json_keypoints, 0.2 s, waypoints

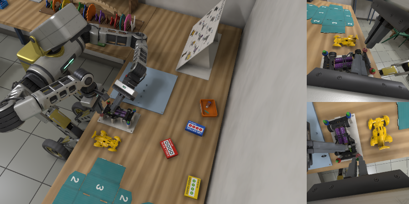R 359 -136 93, 20 2 -98, 10 -99 0, 8. L 400 -88 75, -20 -84 -50, -97 24 -2, 0. Base. Camera 784 -617 1034, -20 54 -82, 91 41 5
{"right": {"points": [334.8, -138.6, 210.7, 357.3, -121.9, 93.2, 360.1, -149.3, 93.0]}, "left": {"points": [423.9, 12.7, 135.4, 390.3, -85.7, 74.7, 409.7, -90.5, 75.0]}, "base": [0.0, 0.0, 0.000]}

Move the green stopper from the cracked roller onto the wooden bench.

{"right": {"points": [336.3, -139.5, 209.5, 359.0, -126.5, 92.0, 361.0, -146.4, 91.9]}, "left": {"points": [424.5, 9.6, 122.4, 390.3, -86.2, 58.0, 409.9, -91.1, 58.0]}, "base": [-0.1, 0.0, 0.000]}
